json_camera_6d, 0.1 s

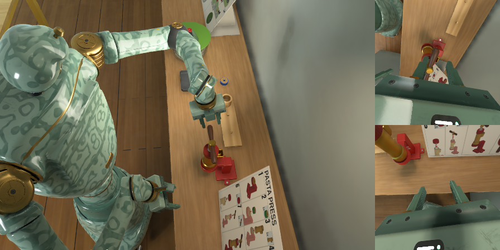R -48 256 1041, 56 31 77, 24 83 -51, 60. L 83 -9 1037, 19 52 83, 96 -26 -5, 44. Camera 1198, -1 -52 -85
{"right": {"position": [-0.048, 0.256, 1.041], "rotation": [0.796, -0.465, -0.388, 0.237, 0.829, -0.507], "gripper": 0.060}, "left": {"position": [0.083, -0.009, 1.037], "rotation": [-0.185, -0.813, 0.552, 0.965, -0.257, -0.054], "gripper": 0.044}}

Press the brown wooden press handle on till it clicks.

{"right": {"position": [-0.048, 0.256, 1.041], "rotation": [0.796, -0.465, -0.388, 0.236, 0.828, -0.508], "gripper": 0.060}, "left": {"position": [0.079, -0.035, 1.070], "rotation": [-0.252, -0.770, 0.586, 0.918, -0.382, -0.107], "gripper": 0.044}}
